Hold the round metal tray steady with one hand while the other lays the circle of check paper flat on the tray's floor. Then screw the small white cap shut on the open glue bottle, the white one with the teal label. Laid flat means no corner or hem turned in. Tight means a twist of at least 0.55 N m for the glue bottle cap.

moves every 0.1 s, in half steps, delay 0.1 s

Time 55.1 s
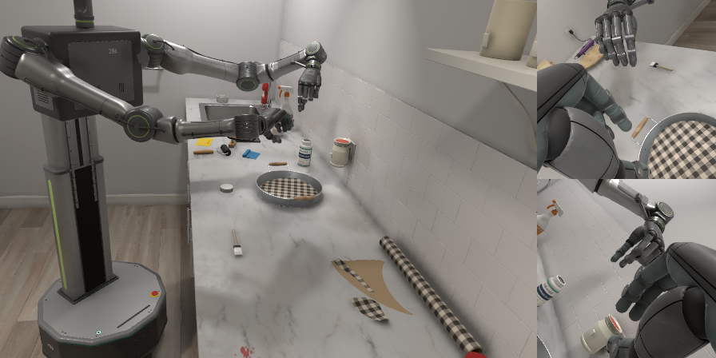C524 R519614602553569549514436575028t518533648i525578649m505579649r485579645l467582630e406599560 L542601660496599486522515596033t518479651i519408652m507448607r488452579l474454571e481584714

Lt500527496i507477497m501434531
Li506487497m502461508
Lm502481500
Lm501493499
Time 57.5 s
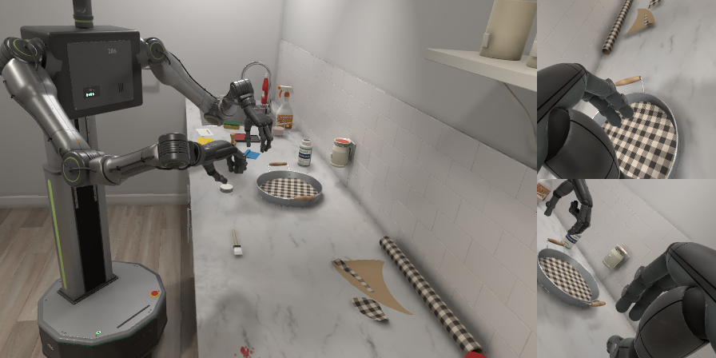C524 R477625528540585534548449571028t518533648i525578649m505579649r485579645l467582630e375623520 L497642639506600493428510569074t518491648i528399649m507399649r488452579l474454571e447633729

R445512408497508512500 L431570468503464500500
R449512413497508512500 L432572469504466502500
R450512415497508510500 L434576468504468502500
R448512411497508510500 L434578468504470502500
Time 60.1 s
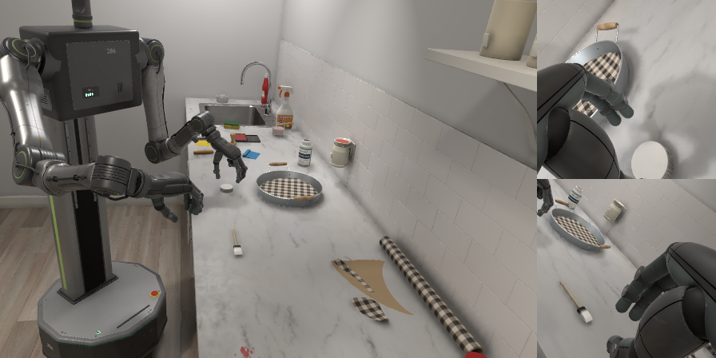C524 R452633483527593526566462565028t518533648i525578649m505579649r485579645l467582630e357614495 L472673628507600499406507532074t518490648i528399649m507399649r488452579l474454571e389669681

L495536504500500510500t500498500m500502500r501500500l501500500
L495530504t500497500i500502500
L497524502t500501500i500501500r500500501
L497522502
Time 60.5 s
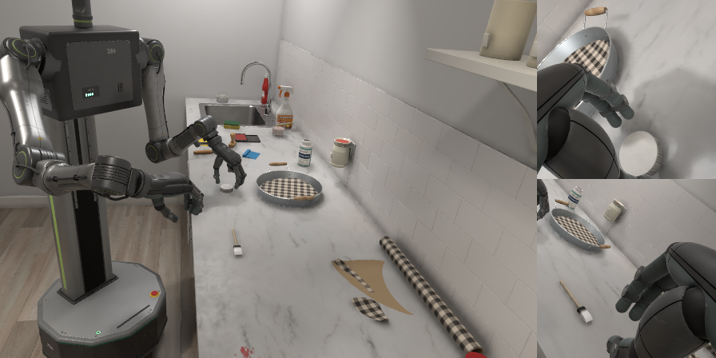C524 R452633483527593526566463565028t518533648i525578649m505579649r485579645l467582630e357614495 L471679628501600499405501532068t518487648i528401649m507401649r489452579l475454571e389669683

L498520501500500500500
hold
hold
hold
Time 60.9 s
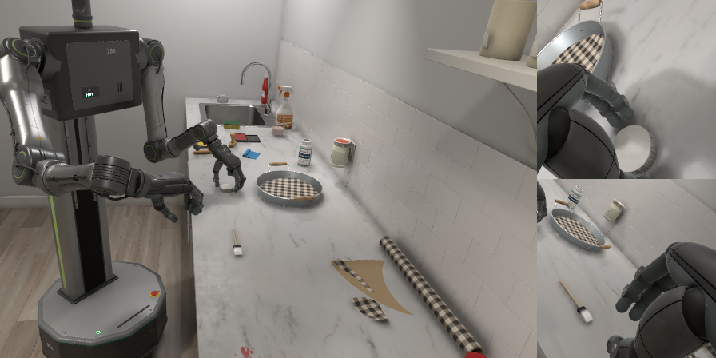C524 R452633483527593526566462565028t518533648i525578649m505579649r485579645l467582630e357614495 L471683628500600499405500532068t518487648i528402649m507401649r488452579l475454571e387670683

L498500501
hold
Lt500499500i500501500m500502500
Lt500496500i500505500m500505500
Lm500505500
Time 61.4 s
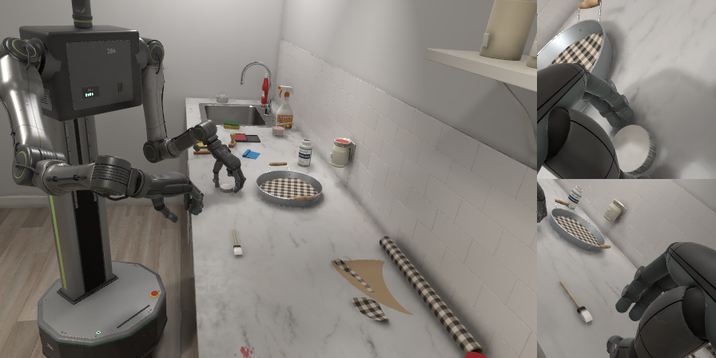C524 R452633483527593526566462565028t518533648i525578649m505579649r485579645l467582630e357614495 L471683628500600499405500532068t518487648i528402649m507402649r488452579l475454571e387670683

Lt500496500i500505500m500505500
Lt500496500i500505500m500505500
Lt500496500i500505500m500505500
Lt500496500i500506500m500505500
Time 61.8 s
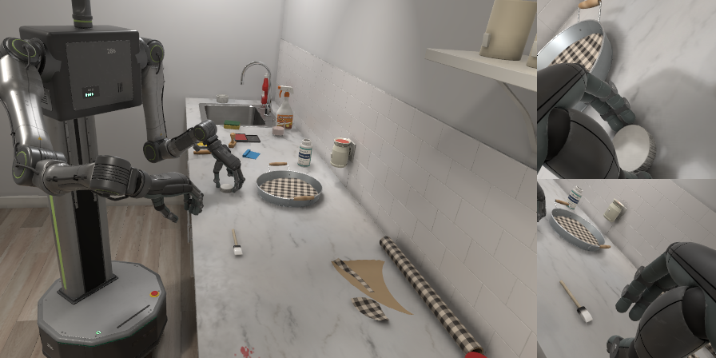C524 R452633483527593526566462565028t518533648i525578649m505579649r485579645l467582630e357614495 L471683628500600499405500532057t518483648i528408649m507408649r488452579l475454571e387670683

Lt500496500i500506500m500505500
Lt500495500i500506500m500505500
Lt500500499i500506500m500501500
Lt500497499i500502499m500501499
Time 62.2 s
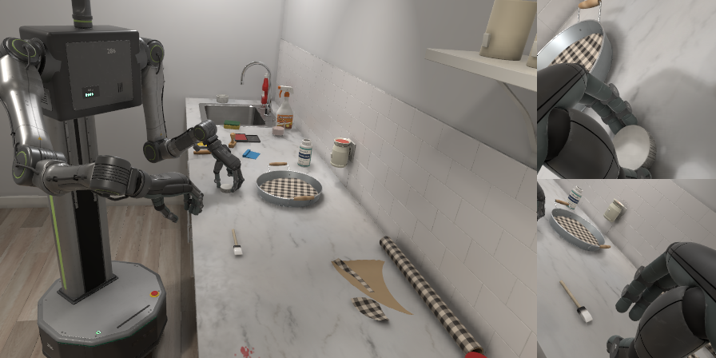C524 R452633483527593526566462565028t518533648i525578649m505579649r485579645l467582630e357614495 L471683628500600499405500532047t518479648i528415650m507414649r488452579l475454571e387670683

Lt500492499i500502499m500503499r500499498l500500498
L500494503t501489499i499502499m500504499r500500496l501500497
L504470499
L509440495i499504499m500505499r500500496l501499497
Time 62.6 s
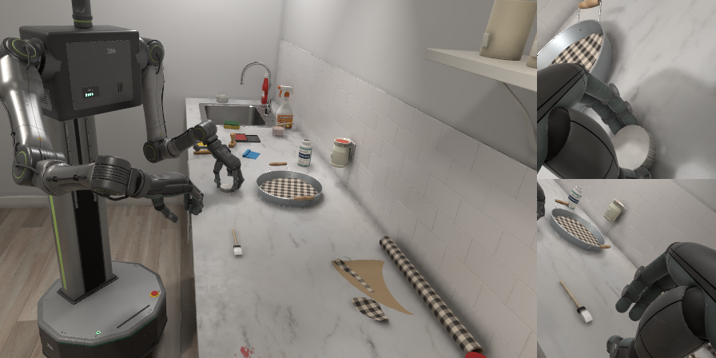C524 R452633483527593526566462565028t518533648i525578649m505579649r485579645l467582630e357614495 L471683628500600499405500532046t518478648i528415649m507414649r488452577l475454569e387670683

L515408490i500505499r500500497l501500497
L520390489r500500497l500500497
L528380493r500500497l500500497
L535380503500498500500
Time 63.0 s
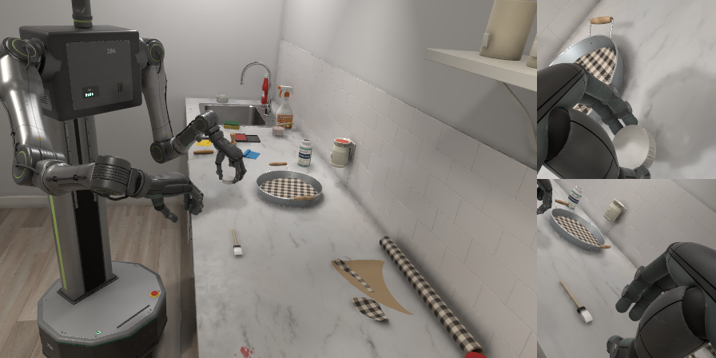C524 R452633483527593526566462565028t518533648i525578649m505579649r485579645l467582630e357614495 L473670627501600499405501532046t518478648i528416649m507414649r489453573l475453566e398668680

L551390523500492497500r500499497l500499497
L566406542499486493500
L584430564498482491500
L592452578498480488500r499499498l500499499
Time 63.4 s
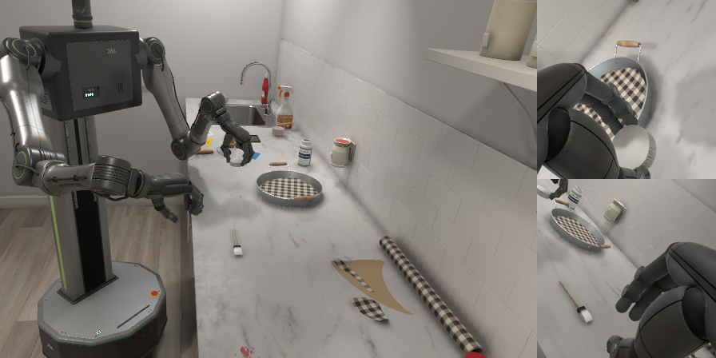C524 R452633483527593526566462565028t518533648i525578649m505579649r485579645l467582630e357614495 L482651629503600499404503529046t518478648i529416649m507414649r489452569l475452562e421661683

L596470589498478488500
L596480592498476488500
L596482592498476488500r500498499l500499499
L596484592497476487500
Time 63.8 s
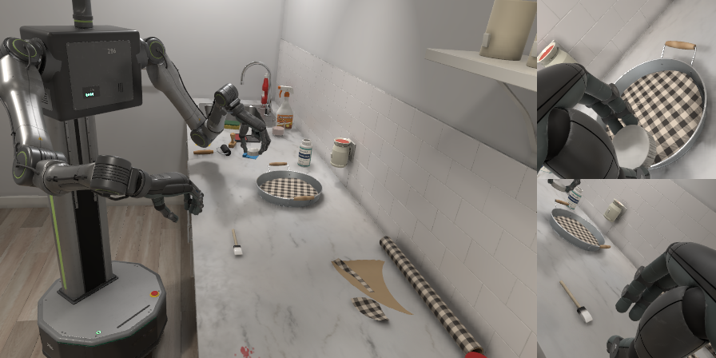C524 R452633483527593526566463565028t518533648i525578649m505579649r485579645l467582630e357614495 L499645643509600499402509516046t518478648i529416649m507414649r488451568l474451561e438650704

L595486593498478488500
L591488596498480488500
L587488600498482491500
L583490605498484494500
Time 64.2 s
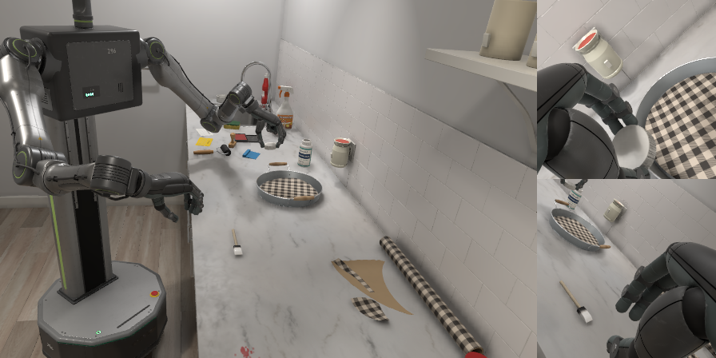C524 R452633483527593526566463565028t518533648i525578649m505579649r485579645l467582630e357614495 L516643659515599500401515503046t518478648i529416649m507414649r488449567l474450560e445638724

L580494610499488498500
L577496613498490501500
L571500615499494506500
R497498500 L568500617499496506500
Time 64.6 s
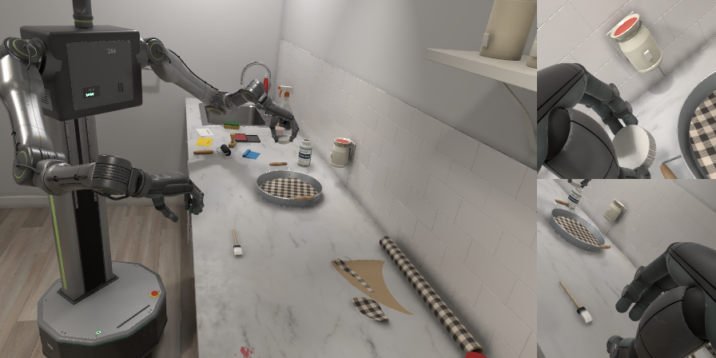C524 R452633483527593526566463565028t518533648i525578649m505579649r485579645l467582630e357614495 L531642677516599500401516495046t518478648i529416649m507414649r488449567l474450560e448623742

L565502617499498508500
L564502616499498508500
L559504604499498508500
L556506591499498508500
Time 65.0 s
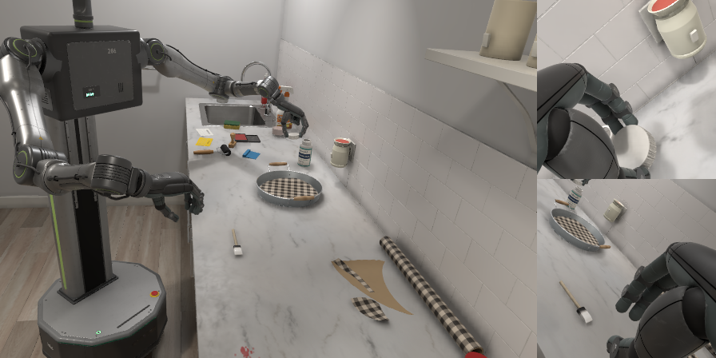C524 R452633484527593526566463565028t518533648i525578649m505579649r485579645l467582630e357614495 L543642697510599500401510492046t518478648i529416649m507414649r488449567l474450560e448607754

L555506576499498508500
L553506567500498510500
L549506558500498510500
L543506548501498507500
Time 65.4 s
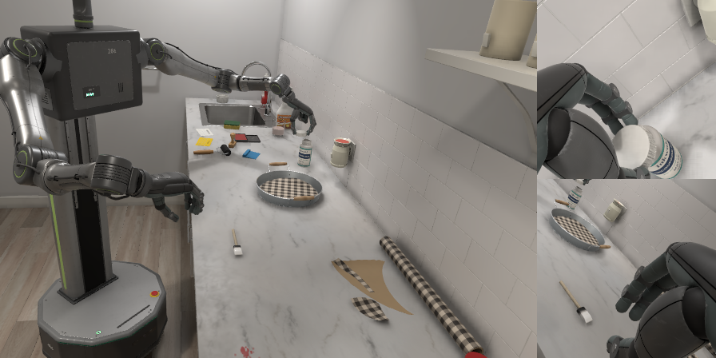C524 R452633483527593526566463565028t518533648i525578649m505579649r485579645l467582630e357614495 L553644712504600499400504491046t518478648i529416649m507414649r488449567l474450560e451601755

L526504530501498504500
L511502514
hold
hold
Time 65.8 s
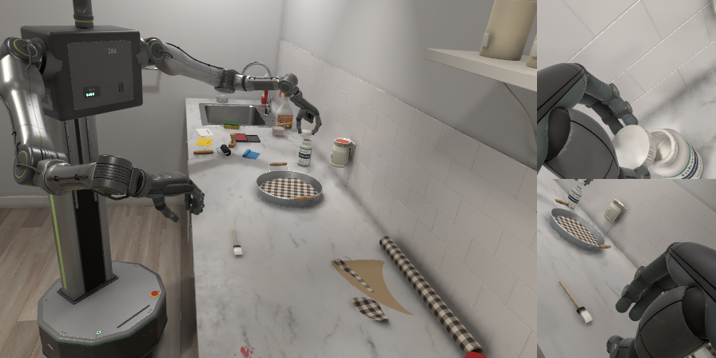C524 R452633483527593526566463565028t518533648i525578649m505579649r485579645l467582630e357614495 L559645719500600499401500490046t518478648i529416649m507414649r488449567l474450560e454600752

hold
hold
hold
hold
L496496498
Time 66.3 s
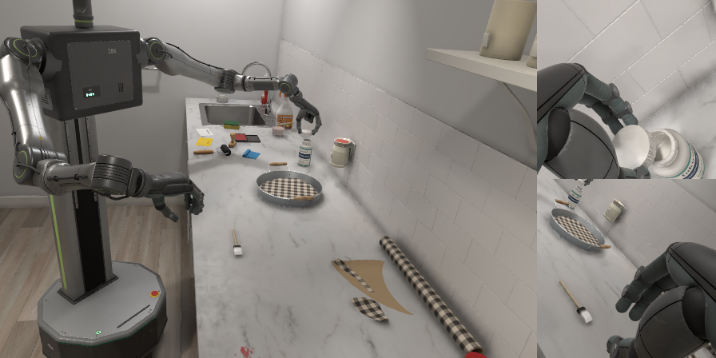C524 R452633483527593526566463565028t518533648i525578649m505579649r485579645l467582630e357614495 L559645719500600500401500490046t518478648i529416649m507414649r488449567l474450560e454600752

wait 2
L498502488
L501508476
L504514469
L503516472
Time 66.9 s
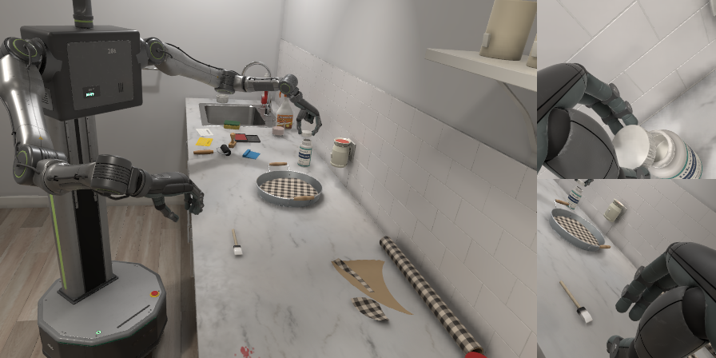C524 R452633483527593526566463565028t518533648i525578649m505579649r485579645l467582630e357614495 L559646717500600500401500490046t518478648i529416649m507414649r488449567l474450560e454601751

L502516483
L497516492
L494514499
L496512501
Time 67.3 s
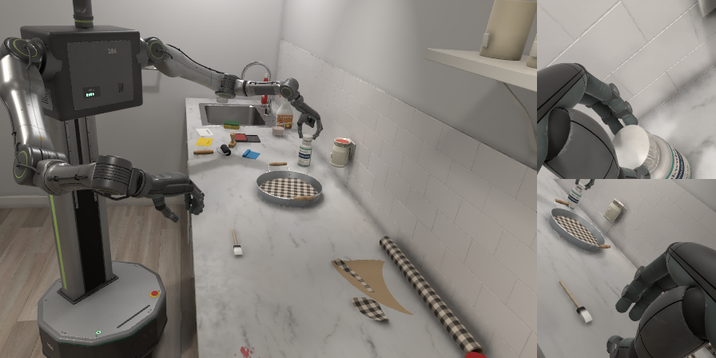C524 R452633483527593526566463565028t518533648i525578649m505579649r485579645l467582630e357614495 L560649713500600500401500490046t518478648i529416649m507414649r488449567l474450560e455605747

L497512500
L497512500
L496512498
L496512498
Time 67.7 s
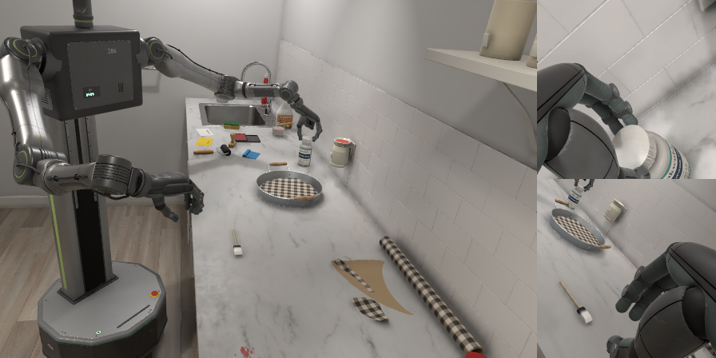C524 R452633483527593526566463565028t518533648i525578649m505579649r485579645l467582630e357614495 L560652713500600500401500490046t518478648i529416649m507414649r488449567l474450560e455607747

hold
hold
hold
hold
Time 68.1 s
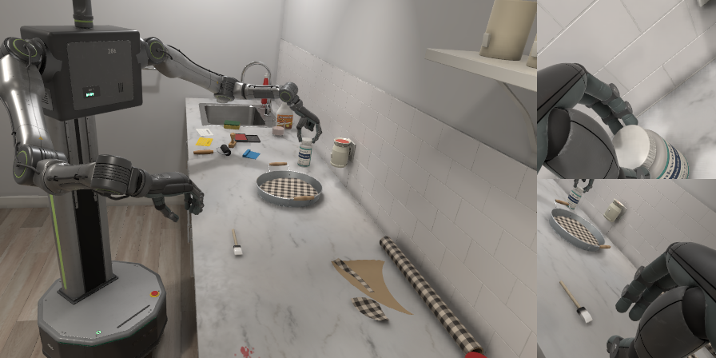C524 R452633483527593526566463565028t518533648i525578649m505579649r485579645l467582630e357614495 L560653713500600500401500490045t518478648i529416649m507414649r488449567l474450560e455608746

Lt501493499i499501500
Lt501501501i499493502m500498500r500503504l501501501
Lt500515502i498476503m499484502r500506529l504507515
Lt500527501i498465500m499475502r497479567l503502546
Lt500529498i497473498m498470500r495434571l497466565
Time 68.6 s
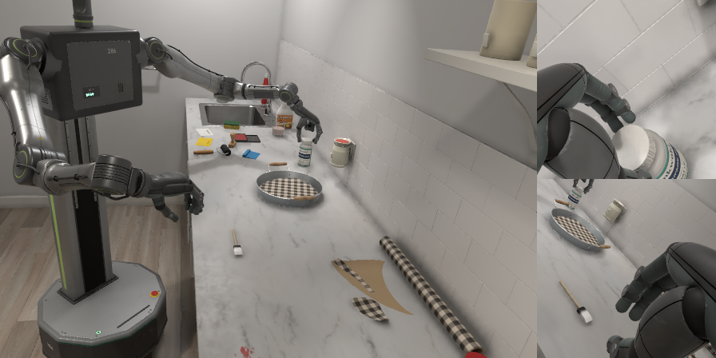C524 R452633483527593526566463565028t518533648i525578649m505579649r485579645l467582630e357614495 L560654713500600500401500490068t518487650i527399652m507405651r489457586l477457570e455608746

L496496501t500519497i498486497m498479499r497421543l487428547
Lt500509498i499494498m498486498l489432516
Ll497462495
L497496500m500497499r500494499l501487495
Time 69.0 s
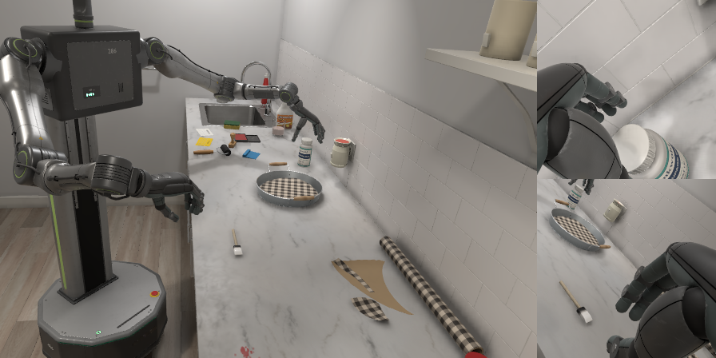C524 R452633483527593526566463565028t518533648i525578649m505579649r485579645l467582630e357614495 L560654713500600500401500490114t518512647i525378649m505377650r485378645l466388628e454608746

L498496501496500501500t500493501i500503500m500503500r500503500l502501500
L497498502487500500500t500490501i500507500m500508500r500508500l501505502
L495502507476500499500t500488501i500509500m500510500r500511500l500504502
L493504511466500496500t499490500i500507499m500511500r500511500l499501501
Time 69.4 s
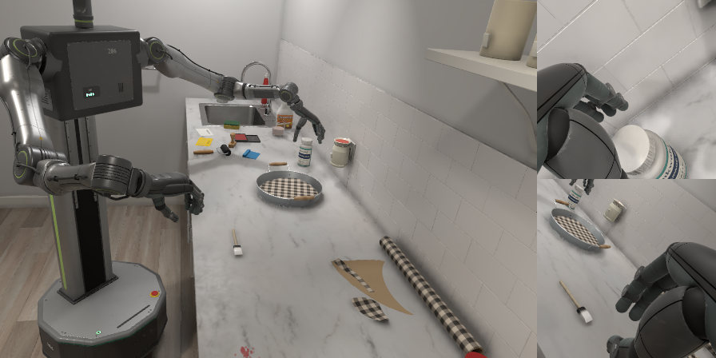C524 R452633483527593526566463565028t518533648i525578649m505579649r485579645l467582630e357614495 L560654713500600496401499490103t518504648i525385650m505382649r485382645l468390628e454607747

L493506513461498495500t499496500i500502499m500505500r500504500
L496506514457498494500t500497500i500503500m500505500r500504500
L494508512455498495500t500499500i501500500m500501500
L496508511455500495500t500494500i500502500m500501500
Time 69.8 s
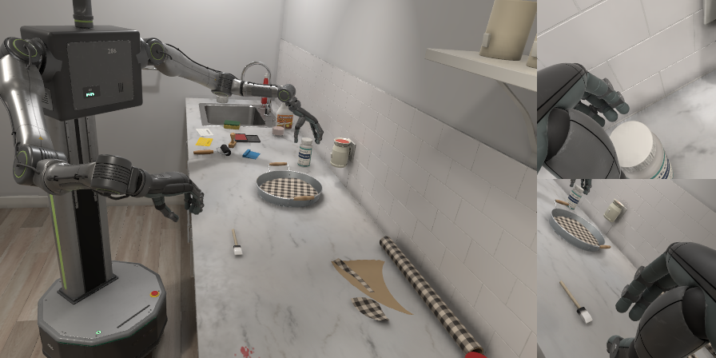C524 R452633484527593526566463565028t518533648i525578649m505579649r485579645l467582630e357614495 L560655714502596473401499490089t518497648i525390649m505390649r485390645l467390628e450604753

L496512511457500494500t500499500i500502500m500502500
L495518509457498494500t500499500i500501500
L495526507457498494500t500502500i500501500
L495532507455498495500
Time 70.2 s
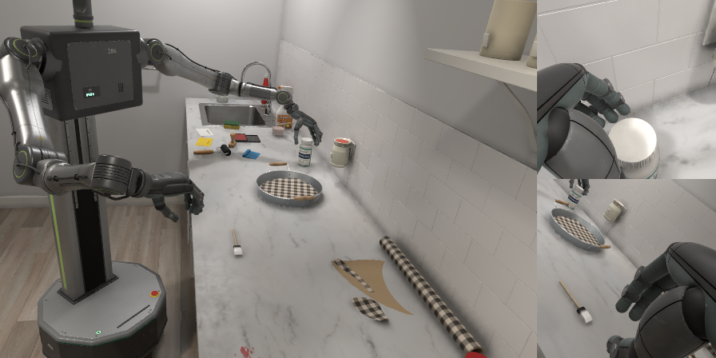C524 R452633483527593526566463565028t518533648i525578649m505579649r485579645l467582630e357614495 L559658715505586449401500490085t518495648i525391649m505392649r485392645l467390628e447605757

L497534505455500495500
L497536502455500495500
L497536502458498495500
L496536501459498497500
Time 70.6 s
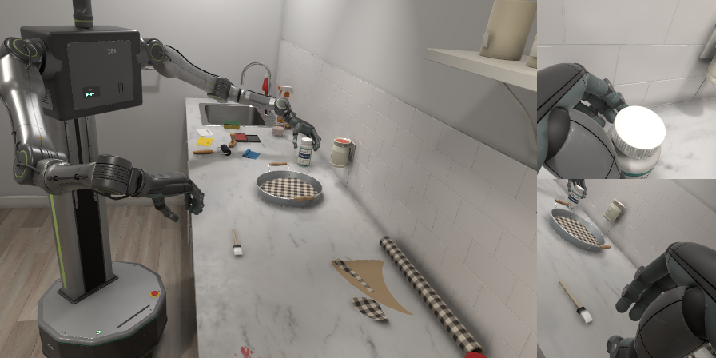C524 R452633483527593526566463565028t518533648i525578649m505579649r485579645l467582630e357614495 L560663715507569428400500490086t518496648i525392649m505392649r485392645l467390628e446610754

L497530502463498496500
L497522500471500495500
L496514498479500496500
hold
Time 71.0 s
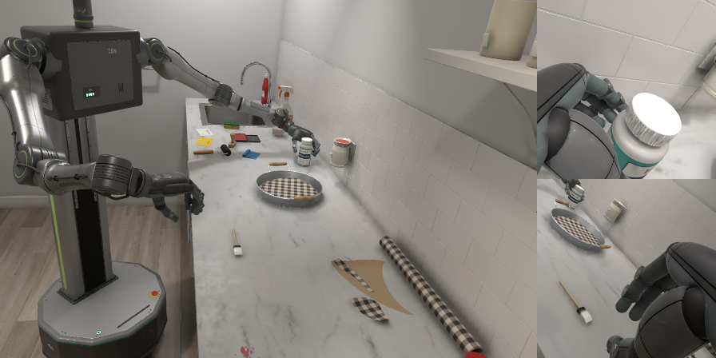C524 R452633483527593526566463565028t518533648i525578649m505579649r485579645l467582630e357614495 L560668715509553415401500490086t518496648i525392649m505392649r485392645l467390628e448616747

hold
L496496501
hold
hold
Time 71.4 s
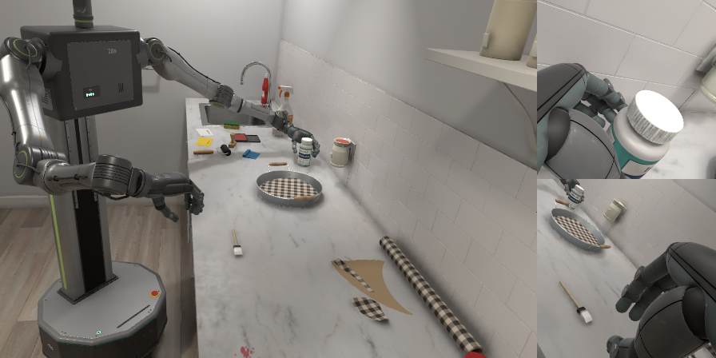C524 R452633483527593526566463565028t518533648i525578649m505579649r485579645l467582630e357614495 L560669714509550414401500490086t518496648i525392649m505392649r485392645l467390628e450617744

Rt500498500i500503501
Rt500489502i500514503m500507501r500494497l501499500
Rt500473503i502529503m501522503r501477481l504484494
Rt500462500i502534500m502535502r502470460l508467474
Rt500467497i502529497m503536499r503477443l508467453
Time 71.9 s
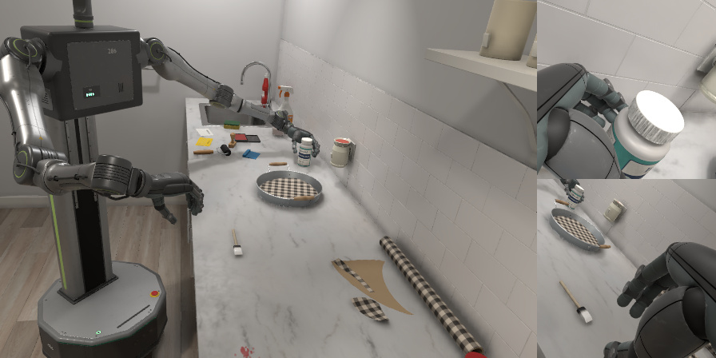C524 R452633483527593526566463565052t518521650i526594652m505588651r485569639l468577629e357614495 L560669714509550414401500490086t518496648i525392649m505392649r485392645l467390628e450617744

Rt500480496i501517496m502524497r502491459l503483455
Rr501500478l500498471
Rl500501490
Rr500501496
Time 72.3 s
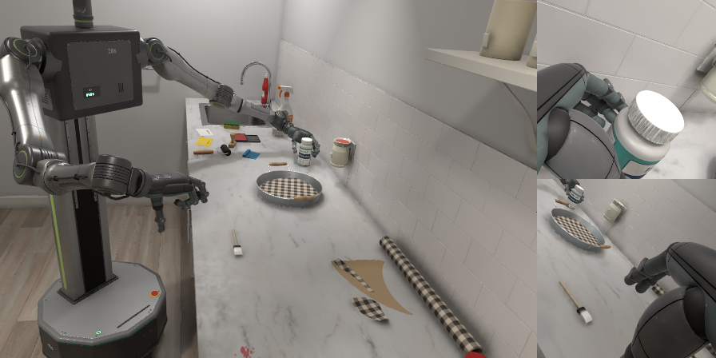C524 R452633483527593526566463565114t518488647i528623649m507624649r488547582l475545577e357614495 L560669714509550414401500490086t518496648i525392649m505392649r485392645l467390628e450617744

Rt500503501i500494501m500497500l500501497 Lt500498500i500503500m500504500r500503500l500507501
Rt500507501i500490501m500493500l500501497 Lt500497500i500504500m500505500r500504500l500509501
Rt500510501i500488501m500490500 Lt500497500i500504500m500505500r500504500l500508501
Rt500511500i500489500m500489500 Lt500497500i500505500m500505500r500505500l500506500
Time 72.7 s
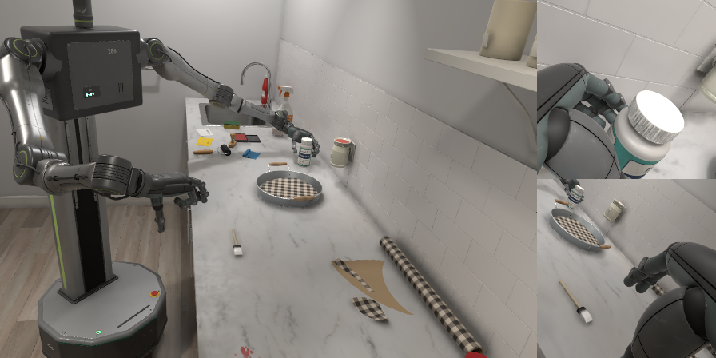C524 R452633483527593526566463565111t518490648i528618649m507621649r489548579l474546572e357614495 L560669714509550414401500490081t518494648i525394649m505395649r485394645l467397630e450617744

Rt500510500i500490500m500489500 Lt500497500i500504500m500505500r500505500l500506500
Rt500510500i500490500m500490500 Lt500497500i500505500m500505500r500505500l500505500
Rt500505500i500496500m500495500 Lt500496500i500505500m500505500r500505500l500506500
Rt500504500i500497500m500495500 Lt500496500i500505500m500505500r500505500l500506500
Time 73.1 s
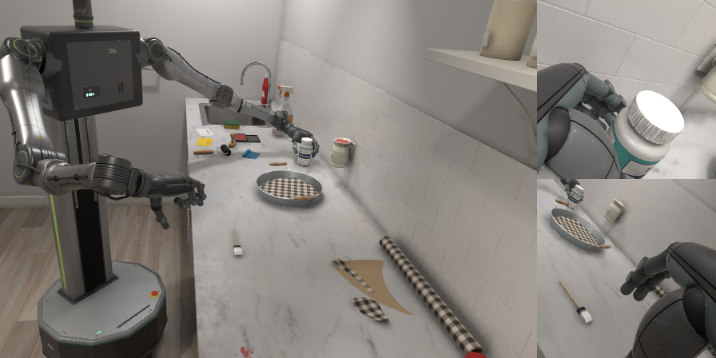C524 R452633483527593526566463565084t518504648i528604649m507607649r489548578l474546571e357614495 L560669714509550414401500490072t518491648i525400649m505401649r485400645l467404630e450617744

Rt500504500m500495500 Lt500496500i500505500m500505500r500505500l500506500
Rt500504500 Lt500496500i500505500m500505500r500505500l500506500
Rt500504500i500498500m500498500 Lt500496500i500505500m500501500r500505500l500506500
Rt501512499i500493499m500495499r500501497l501501497 Lt500500499i500505500m500499500r500505500l500505500
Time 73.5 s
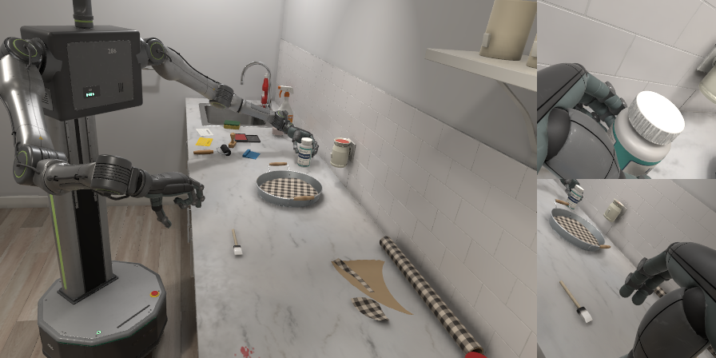C524 R452633483527593526566463565074t518509648i528601649m507601649r489548578l474546571e357614495 L560669714509550414401500490062t518486648i525406649m505407649r485406645l467412630e450617744

Rt500501500i501500500m500499500r499500500l501500500 Lt500499500i500501500m500501500r500505500l500501500
Rm500501500r500500501 Lt501484499i500507499m500505499l500495500
Ri500504500r500500502 Lt502468495i500514497m500509498
Lt503458490i500521496m500512497r500506499
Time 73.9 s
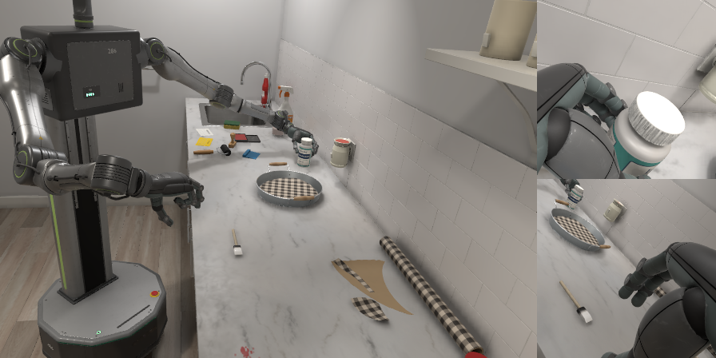C524 R452633483527593526566463565068t518513648i528599649m507599649r488548578l475546571e357614495 L560669714509550414401500490059t518486648i525409649m505408649r485412645l467415630e450617744

Rt500499500 L495480497
L494454492500504500500t503459489i499524495m501515497r501507498l500502500
L492424483500506500500
L489402476500510500500t502459489
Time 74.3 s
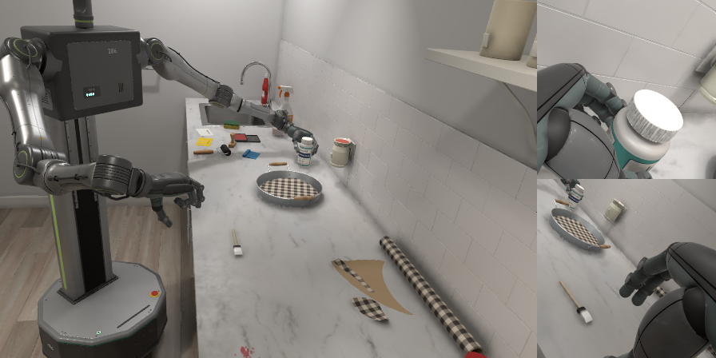C524 R452633483527593526566463565071t518511648i528601649m507600649r488548579l475546571e357614495 L559667714509550414401500490056t519483648i525409649m504408649r485412645l467411630e449617746

L479398461500512500500r500505499
L472406443499514498500
L463428417499514498500
L455454395499516498500
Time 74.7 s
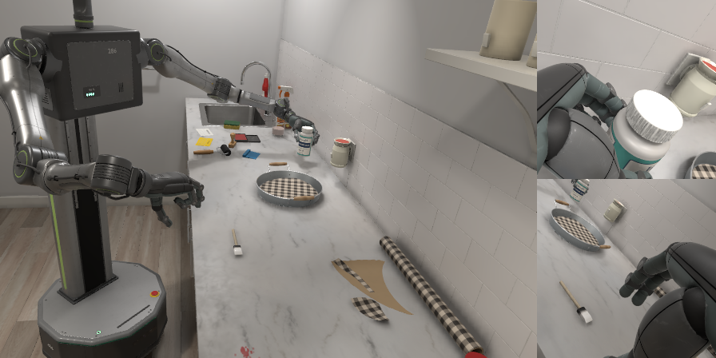C524 R452633483527593526566463565071t518511648i528601649m507600649r488548579l475546571e357614495 L557651708503550414400500496056t519483648i525409649m505408650r485413644l467413630e446610755

L448474380500516500500
L446486374500516500500
L445492373499514498500
L445494373497514500500
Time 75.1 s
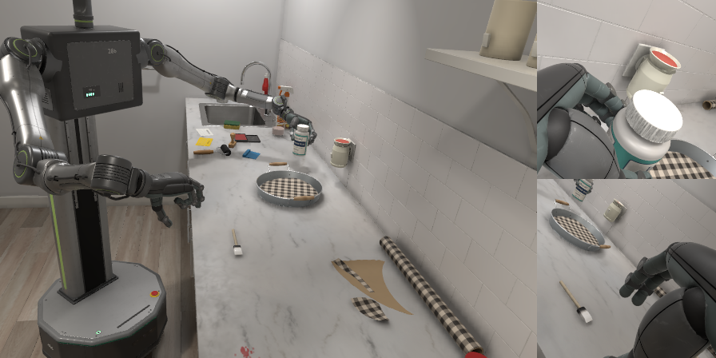C524 R452633483527593526566463565071t518511648i528601649m507600649r488548579l475546571e357614495 L549646689495551414400500505056t519483648i525409649m505408650r485413644l467413630e443611757

L445494373497516500500
L445494373498516501500
L445494373500516500500
L445496373500514500500
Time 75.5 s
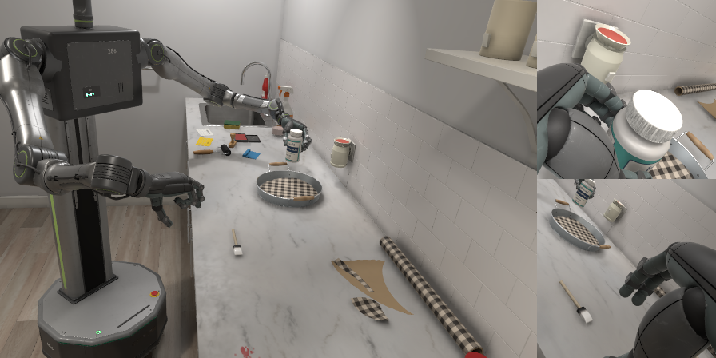C524 R452633483527593526566463565071t518511648i528601649m507600649r488548579l475546571e357614495 L540646667488550414401500514056t519483648i525409649m505408650r485413644l467413630e442618752

L445494373500514500500
L445494373500514500500
L445494373500516500500
L445494373499516498500
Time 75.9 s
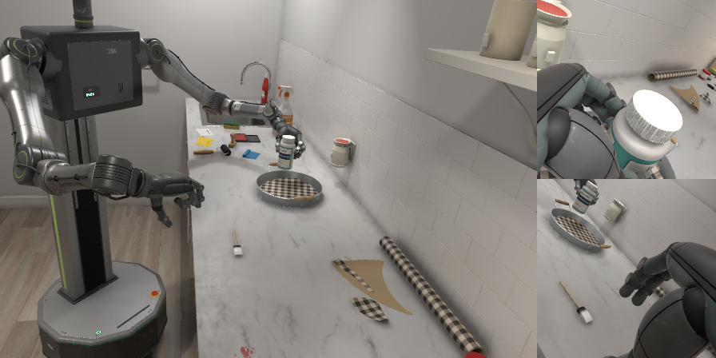C524 R452633483527593526566463565071t518511648i528601649m507600649r488548579l475546571e357614495 L530646645480550415403499522056t519483648i525409649m505408650r485413644l467413630e443628742

L445494373499516498500
L445494373502514499500
L445494373502514499500t501459489m500515496
L445496373500514500500
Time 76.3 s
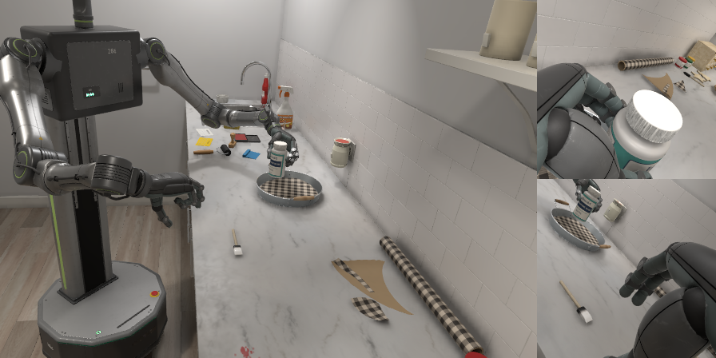C524 R452633483527593526566463565071t518511648i528601649m507600649r488548579l475546571e357614495 L521645623473550417405500531056t519483648i525409649m505408650r485413644l467413630e444638726

L445496373500516500500
L445494373500516500500
L445494373500516500500
L445494373500514500500
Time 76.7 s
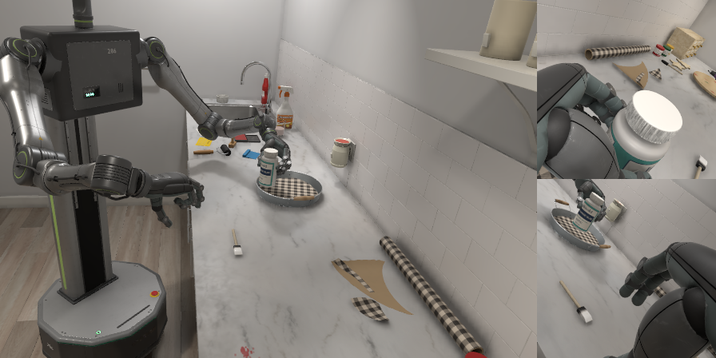C524 R452633483527593526566463565071t518511648i528601649m507600649r488548579l475546571e357614495 L512645600466550420408500540056t518483648i525409649m504408650r485413644l467413630e443646707

L445496373500514500500
L445494373499514498500
L445496375499514498500
L446496374500514500500
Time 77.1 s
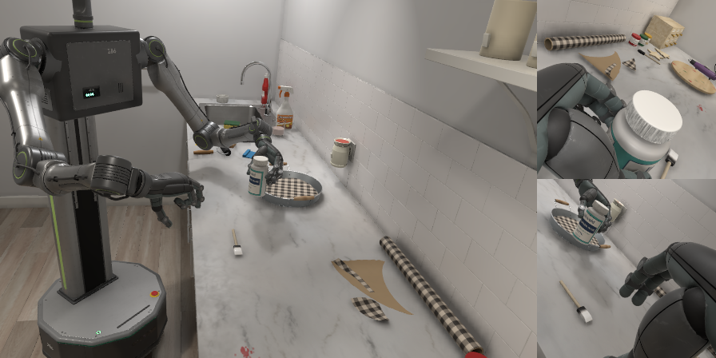C524 R452633483527593526566463565071t518511648i528601649m507600649r488548579l475546571e357614495 L502645578459550424412500547056t518483648i525409649m504408650r485413644l467413630e441650685

L446496374500514500500
L446494374500514500500
L446494374502514499500
L445494375502514499500
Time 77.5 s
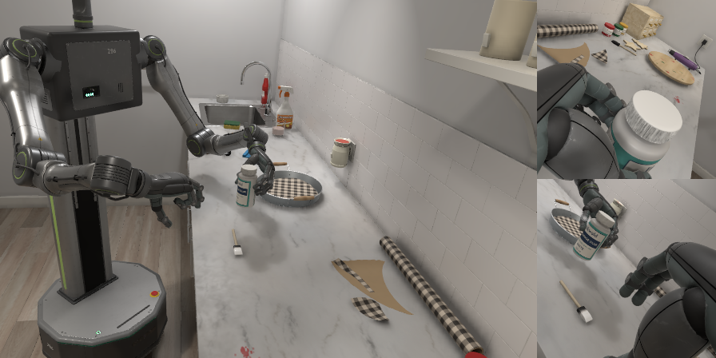C524 R452633483527593526566463565071t518511648i528601649m507600649r488548579l475546571e357614495 L493645556452549427416500555056t518483648i525409649m504408650r485413644l467413630e438650665

L446494374499514498500
L446496374499514498500
L449498377499514498500
L448504380500514500500
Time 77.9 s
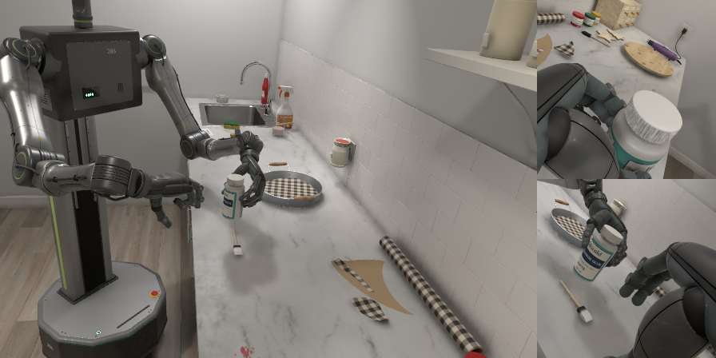C524 R452633483527593526566463565071t518511648i528601649m507600649r488548579l475546571e357614495 L483645534446550432422500562056t518483648i525409649m504408650r485413644l467413630e435646645

L455516395500514500500
L464534419500512500500
R503498510495500504500 L476554445500512500500
R510500523489496509500 L487570467500510500500
